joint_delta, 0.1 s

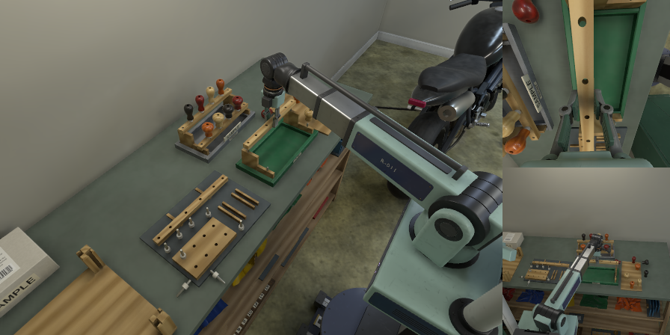R joints 17 94 103 103 0 -94 -107, 685 -193 993, 0 0 -100, -100 0 0, 23. Torso joints 685. Base. Camera 210 593 1732, 40 -55 -74, -81 -58 -1

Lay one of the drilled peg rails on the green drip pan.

R499495499499497509501477 B500500500
